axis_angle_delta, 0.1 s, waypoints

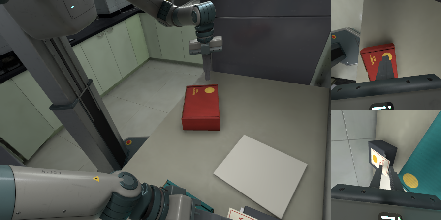R 555 -555 92, 74 6 -67, -65 27 -71, 24. L 561 21 132, 3 -7 -100, 100 -8 3, 0. Base. Camera 524 -706 585, -19 74 -65, 98 10 -18

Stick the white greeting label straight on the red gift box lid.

right position: 1.5 0.0 -1.0; rotation: -0.66 0.74 0.16 0.3
left position: 0.0 0.0 0.0; rotation: -0.97 0.25 0.05 0.7
base: 0.0 0.0 0.0
